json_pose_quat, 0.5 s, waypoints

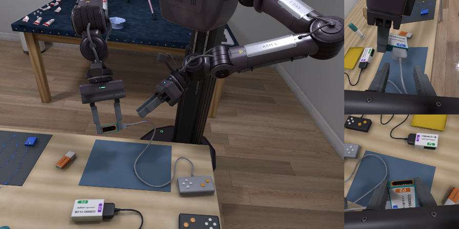R 637 142 132, 27 52 -81, 84 -54 -6, 44. L 529 160 137, 77 -31 -56, -59 -68 -44, 42. Camera 963 543 570, -67 -43 -60, -60 79 11
{"right": {"position": [0.637, 0.142, 0.132], "rotation": [0.175, -0.838, -0.448, -0.257], "gripper": 0.044}, "left": {"position": [0.529, 0.160, 0.137], "rotation": [0.039, -0.787, 0.400, -0.468], "gripper": 0.042}}

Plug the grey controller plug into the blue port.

{"right": {"position": [0.642, 0.145, 0.130], "rotation": [0.156, -0.871, -0.424, -0.195], "gripper": 0.035}, "left": {"position": [0.555, 0.152, 0.124], "rotation": [0.104, -0.763, 0.407, -0.491]}}
